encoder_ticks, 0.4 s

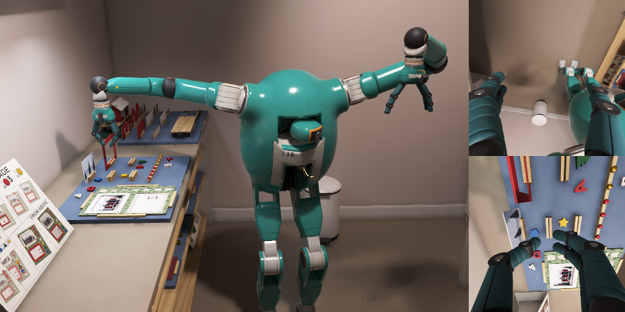R joints -61 48 81 78 -92 100 36, -110 -738 171, 0 0 -100, 16 99 0, 19, tips 0 -19 145, 12 17 146, -12 17 146. L joints -54 107 109 123 -55 109 -40, 268 348 335, 0 0 -100, 0 -100 0, 126, tips 0 75 145, 12 -74 147, -12 -74 147. Torso joints 444. Base. Camera 1666 -434 745, -93 11 -35, 13 99 -3
1351,2599,2964,2939,1002,3181,2452,19,0,-19,145,12,17,146,-12,17,146,1435,3261,3283,3450,1426,3288,1587,126,0,75,145,12,-74,147,-12,-74,147,444,0,0,2048

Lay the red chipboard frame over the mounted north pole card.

1322,2580,2979,2711,975,3176,2197,20,0,-20,145,12,18,146,-12,18,147,1432,3263,3279,3451,1423,3284,1586,126,0,75,145,12,-74,147,-12,-74,147,445,0,0,2048
